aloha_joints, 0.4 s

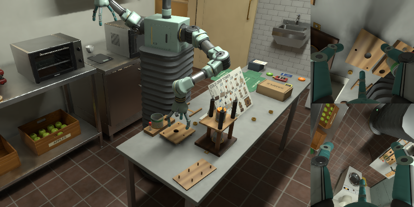R joints -29 134 68 100 -97 136 91, 364 -268 606, 0 0 -100, 0 100 0, 142, tips 0 -82 147, 71 41 147, -71 41 147. L joints 80 56 -102 90 -120 82 -31, 498 373 125, 0 0 -100, 73 -69 0, 100, tips 0 58 147, 50 -29 146, -50 -29 147. Torso joints 484. Base. Camera 1632 942 1001, -72 -47 -51, -54 84 -1
[1.398, 0.969, -1.786, 1.569, -2.087, 1.437, -0.538, 0.71, 0.000, 0.058, 0.147, 0.050, -0.029, 0.146, -0.050, -0.029, 0.147, -0.505, 2.336, 1.185, 1.744, -1.692, 2.374, 1.591, 1.00, 0.000, -0.082, 0.147, 0.071, 0.041, 0.147, -0.071, 0.041, 0.147, 0.484, 0.000, 0.000, 0.000]

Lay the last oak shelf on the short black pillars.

[1.222, 0.858, -1.750, 1.399, -2.098, 1.289, -0.394, 0.71, 0.000, 0.058, 0.147, 0.050, -0.030, 0.146, -0.050, -0.029, 0.147, -0.504, 2.335, 1.186, 1.745, -1.692, 2.374, 1.592, 1.00, 0.000, -0.082, 0.147, 0.071, 0.041, 0.147, -0.071, 0.041, 0.147, 0.484, 0.000, 0.000, 0.000]
